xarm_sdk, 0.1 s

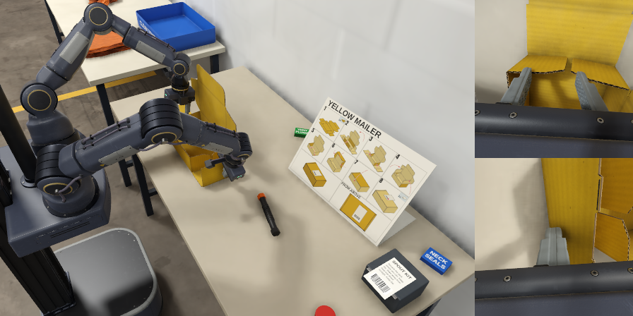R 555 -212 35, 0 44 -90, -1 90 44, 0. L 519 131 83, -15 0 -99, 99 2 -15, 58. Base. Camera 132 -1071 972, 36 65 -67, 88 -48 0
right.set_servo_cartesian([554.6, -211.9, 35.4, 153.8, 0.1, -179.5])
right.set_gripper_position(0)
left.set_servo_cartesian([518.7, 131.0, 83.4, -171.3, -0.2, 90.9])
left.set_gripper_position(449)
base.move(0.0, 0.0, 0.0)

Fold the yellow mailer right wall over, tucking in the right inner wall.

right.set_servo_cartesian([555.3, -200.5, 59.5, 156.4, 0.0, -179.4])
left.set_servo_cartesian([518.0, 131.0, 71.7, -170.1, 0.1, 90.7])
left.set_gripper_position(460)
